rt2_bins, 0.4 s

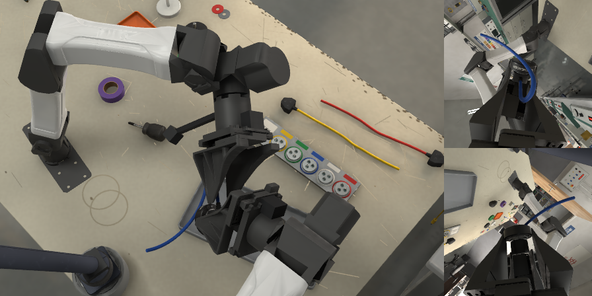R 198 -112 237, -15 93 -33, -78 9 62, 49. L 227 -95 269, -52 -81 -27, 71 -24 -66, 38. Camera 64 -371 1068, 24 38 -89, 80 -60 -4

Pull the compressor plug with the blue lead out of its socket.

0 128 128 128 128 128 128 124 122 121 122 129 127 128 126
